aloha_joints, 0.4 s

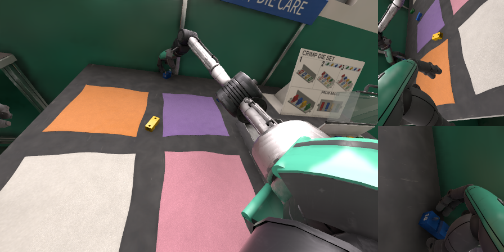R joints 94 35 -48 39 63 -62 -35, 781 -403 27, 12 -23 -97, 91 42 1, 48, tips 15 15 124, 23 79 125, 6 77 125, -10 40 66, -22 39 59. L joints 71 42 -23 108 93 -98 -53, 520 149 130, 30 -6 -95, 18 98 0, 96, tips 15 12 123, 24 -105 124, 6 -106 125, -10 -40 67, -21 -39 60. Torso joints 115. Base. Head -37 33. Camera 203 -54 343, 47 -51 -72, -58 -79 19
[1.244, 0.725, -0.409, 1.888, 1.623, -1.710, -0.930, 1.00, 0.015, 0.012, 0.123, 0.024, -0.105, 0.124, 0.006, -0.106, 0.125, -0.010, -0.040, 0.067, -0.021, -0.039, 0.060, 1.637, 0.610, -0.833, 0.680, 1.105, -1.077, -0.606, 0.50, 0.015, 0.015, 0.124, 0.023, 0.079, 0.125, 0.006, 0.077, 0.125, -0.010, 0.040, 0.066, -0.022, 0.039, 0.059, 0.115, 0.000, 0.000, 0.000, -0.653, 0.570]

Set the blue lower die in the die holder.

[1.244, 0.724, -0.409, 1.888, 1.623, -1.710, -0.929, 1.00, 0.015, 0.012, 0.123, 0.023, -0.106, 0.124, 0.006, -0.106, 0.125, -0.010, -0.040, 0.066, -0.021, -0.039, 0.060, 1.631, 0.613, -0.833, 0.688, 1.104, -1.075, -0.603, 0.35, 0.015, 0.023, 0.124, 0.023, 0.073, 0.125, 0.007, 0.069, 0.125, -0.010, 0.041, 0.066, -0.021, 0.039, 0.058, 0.115, 0.000, 0.000, 0.000, -0.653, 0.570]
